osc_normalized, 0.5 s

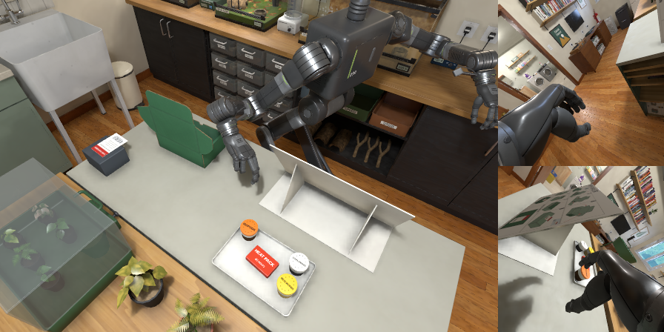R 81 -549 925, 24 -18 -95, 97 3 24, 81, tips 15 0 126, 24 95 126, 6 97 126, -10 40 66, -21 39 60. L 471 242 986, 23 -13 -97, -83 49 -26, 30, tips 15 -25 124, 21 -69 125, 4 -70 125, -12 -70 121, -28 -72 110. Base. Camera 568 -941 1660, -51 43 -75, 63 77 1

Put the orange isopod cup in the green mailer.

[0.529, -0.364, -0.116, -0.006, 0.090, -0.038, -0.47, 0.000, 0.054, 0.006, -0.001, -0.024, 0.007, -0.001, -0.045, -0.001, 0.001, 0.000, -0.006, -0.003, 0.000, -0.011, 0.001, -0.002, 0.000, 0.000, 0.000, 0.000, 0.38, 0.000, 0.000, 0.000, 0.000, 0.000, 0.000, 0.000, 0.000, 0.000, 0.000, 0.000, 0.000, 0.000, 0.000, 0.000, 0.000, 0.000, 0.000]
